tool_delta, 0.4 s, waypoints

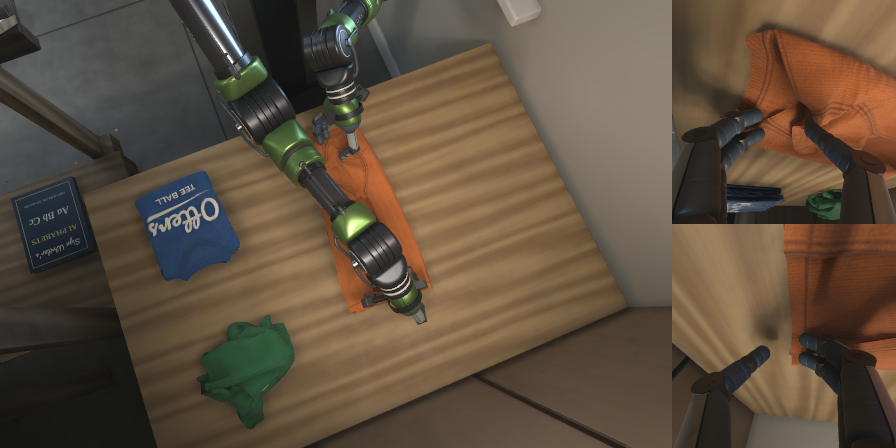R 169 940 27, 37 93 -4, -30 16 94, 31, tips 0 -24 145, 12 25 147, -12 23 147. L -9 942 372, -18 94 -29, 70 -8 -71, 44, tips 0 31 145, 12 -32 147, -12 -28 146. Base. Camera 973, 0 98 19, 100 0 0

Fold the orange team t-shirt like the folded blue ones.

R505500479494512500499t500500500i500499499m500500500 L497502480500509492498t500499500i500502500m500499500 B500500500
